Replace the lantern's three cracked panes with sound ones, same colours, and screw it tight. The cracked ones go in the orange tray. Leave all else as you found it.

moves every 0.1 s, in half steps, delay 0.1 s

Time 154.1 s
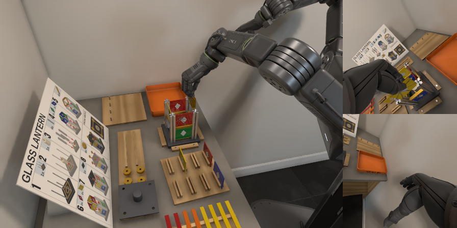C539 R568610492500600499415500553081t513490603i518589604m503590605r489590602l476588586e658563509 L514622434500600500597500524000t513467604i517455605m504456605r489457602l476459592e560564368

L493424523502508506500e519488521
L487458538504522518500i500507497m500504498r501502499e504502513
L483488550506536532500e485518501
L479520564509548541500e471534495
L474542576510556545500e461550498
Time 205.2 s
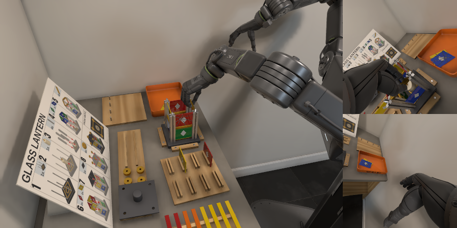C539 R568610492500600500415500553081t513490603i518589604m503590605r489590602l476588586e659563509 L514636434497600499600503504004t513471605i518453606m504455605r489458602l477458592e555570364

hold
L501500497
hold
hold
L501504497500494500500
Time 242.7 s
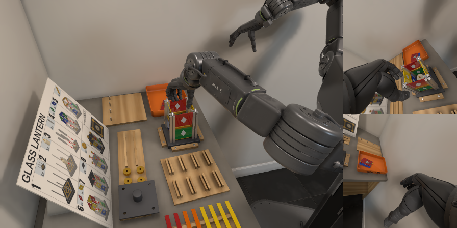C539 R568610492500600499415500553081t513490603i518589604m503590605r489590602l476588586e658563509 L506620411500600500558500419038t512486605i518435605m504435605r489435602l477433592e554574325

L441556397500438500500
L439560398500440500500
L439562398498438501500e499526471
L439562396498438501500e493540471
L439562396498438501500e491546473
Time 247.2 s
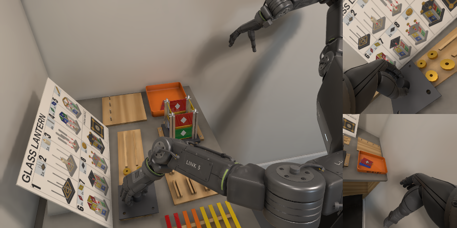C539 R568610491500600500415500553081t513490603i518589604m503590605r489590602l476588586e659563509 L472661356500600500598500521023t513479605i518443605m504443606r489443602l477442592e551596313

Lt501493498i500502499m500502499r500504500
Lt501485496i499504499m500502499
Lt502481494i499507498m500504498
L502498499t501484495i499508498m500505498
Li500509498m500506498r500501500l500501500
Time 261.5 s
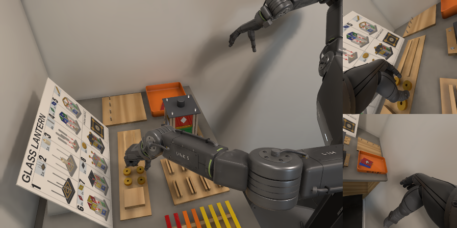C539 R568610491500600500415500553081t513490603i518589604m503590605r489590602l476588586e659563509 L471662383500600500587500450022t512485604i513436605m505463562r492467555l482467550e546598324

L503528501
L502518499
L502508499
hold
hold
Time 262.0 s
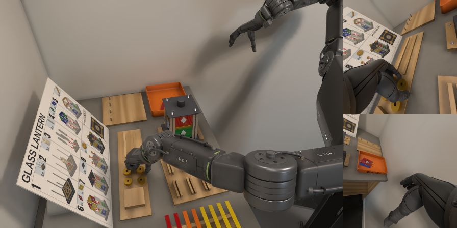C539 R568610491500600500415500553081t513490603i518589604m503590605r489590602l476588586e659563509 L471667384500600500587500450022t512485604i513436605m505463562r492467555l482467550e546601325

Lt500498500i500503500
Lt500495500i500505500
hold
Lt500496500i500505500
Lt500497500i500505500
Lt500497500i500505500
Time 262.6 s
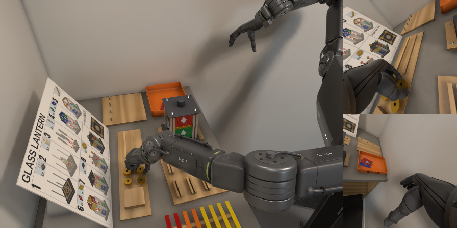C539 R568610492500600500415500553081t513490603i518589604m503590605r489590602l476588586e659563509 L471667384500600500587500450015t513480604i513442605m505463562r492467555l482467550e546601325

Lt500497500i500505500
Lt500498500i500503499
Lt501493499i501507498m500500498r500499499l500500499
Lt501488497i501512496m500500497r500500497l501500498
Lt501487496
Lt501486496i502513496m500500497r500500498l501499498
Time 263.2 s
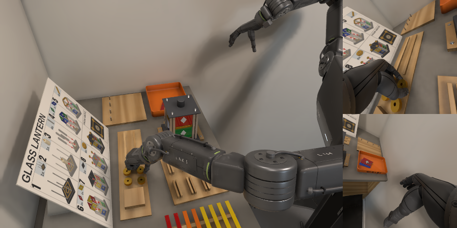C539 R568610492500600500415500553081t513490603i518589604m503590605r489590602l476588586e659563509 L471667384500600500587500450012t513479604i513445605m505463561r492466554l482467549e546601325

Lm500500497r500500498l501500498
Lr500500498
Lm500500497r500500498l500500498
hold
L502496499m500500498r500500498l500500498
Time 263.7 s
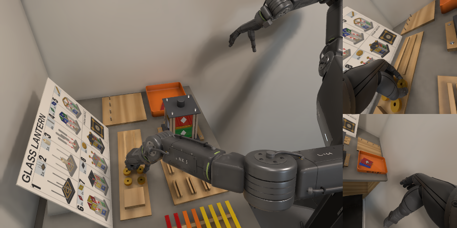C539 R568610492500600500415500553081t513490603i518589604m503590605r489590602l476588586e659563509 L471667384500600500587500450011t512478604i513445605m505463557r492467551l483467546e546601325

L502482499m500500498r500499498l500499498
L503464501
L503430503500494500500
L506400506500488500500m500499499r500499499l500499499e509446501
L514380517500482500500e513428508
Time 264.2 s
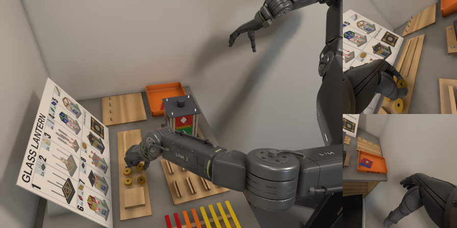C539 R568610491500600500415500553081t513490603i518589604m503590605r489590602l476588586e659563509 L471662384500600500587500451011t512478604i513445605m505463554r492466548l482466544e546598325

L524376528500478500500
L536382545500476500500
L546392558500476500500m500500499r499499499
L558406574500476500500
L565422584500476500500e514438556
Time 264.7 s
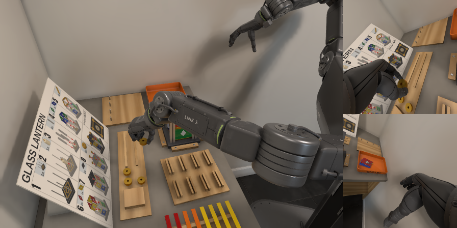C539 R568610491500600500415500553081t513490603i518589604m503590605r489590602l476588586e659563509 L476637391500600500594500465012t512478604i513445605m505462553r492465547l482465543e549583327

L571438595500478500500e514442569
L575450600500480500500e515448577
L578458603500480500500e514458582
L578462603500480500500e518462587
L578462603500480500500e522468592
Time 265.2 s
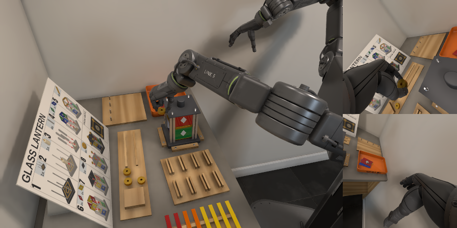C539 R568610492500600500415500553081t513490603i518589604m503590605r489590602l476588586e659563509 L491624412500600500598500481011t512478604i513445605m505462552r491464547l482465543e552571341

L577464601500480500500e525472595
L576466597500482500500e527478594
L572474590502482499500e528484592
L558496574502482499500
L543520553502484499500
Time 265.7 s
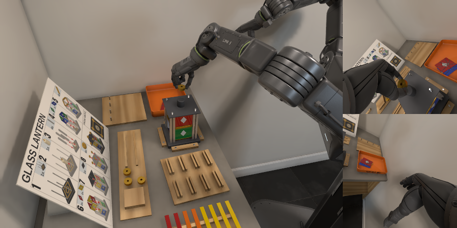C539 R568610492500600500415500553081t513490603i518589604m503590605r489590602l476588586e658563509 L507617434499600500600500496011t512478604i513445605m505462552r491464547l482465543e558564361

L525538532500486500500e497524543
L513542515500490500500e487532523
L505530503
hold
hold
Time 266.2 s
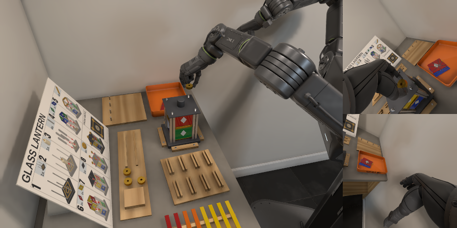C539 R568610492500600500415500553081t513490603i518589604m503590605r489590602l476588586e658563509 L512623442500600500600500505011t512478604i513445605m505462552r491464547l482465543e558568370

hold
hold
hold
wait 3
L503498495
hold
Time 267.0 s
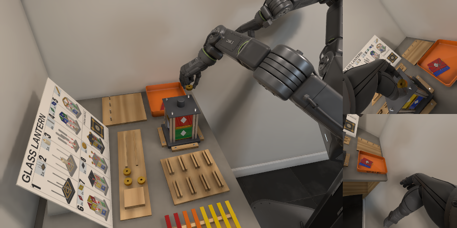C539 R568610492500600500415500553081t513490603i518589604m503590605r489590602l476588586e658563509 L513624441500600500600500505011t512478604i513445605m505462552r491464547l482465543e558568370

hold
hold
L501510497
L501520497
L501526497t502487497
L501524497
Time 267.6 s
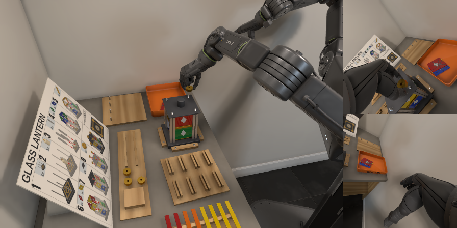C539 R568610492500600500415500553081t513490603i518589604m503590605r489590602l476588586e658563509 L513625441500600500600500505011t512478604i513445605m505462552r491464547l482465543e557569369

L501516497
hold
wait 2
L501500497
hold
L501502497
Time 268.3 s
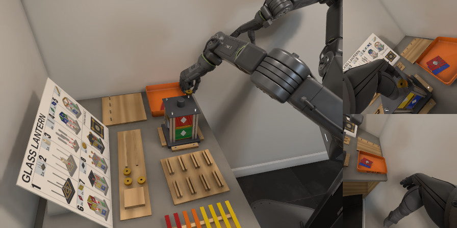C539 R568610492500600500415500553081t513490603i518589604m503590605r489590602l476588586e658563509 L512629441500600500600500505011t513478604i513445605m505462552r491464547l482465543e556570370

L501504497
L503506497
L503508497
L501510497
L501508497
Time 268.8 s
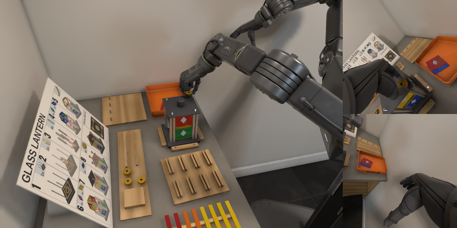C539 R568610492500600500415500553081t513490603i518589604m503590605r489590602l476588586e658563509 L513630441500600500600500505011t513478604i513445605m505462552r491464547l482465543e556571370

hold
hold
hold
L501498497500516500500t502480493i503521492m500500501
L501498497500532500500t503473489i504528488
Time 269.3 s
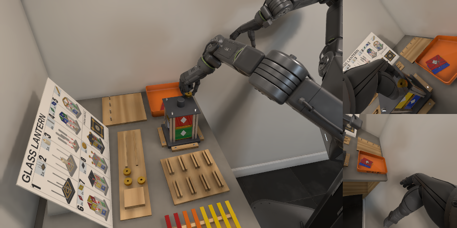C539 R568610492500600500415500553081t513490603i518589604m503590605r489590602l476588586e658563509 L512631441500600500600500505011t513477604i513445605m505462552r491464547l482465543e556571370

L501498497500544500500
L501500497500546500500t503472488i505528487
L502500499500548500500e486506465
L502500499502548499500m500500499
L502498499502548499500
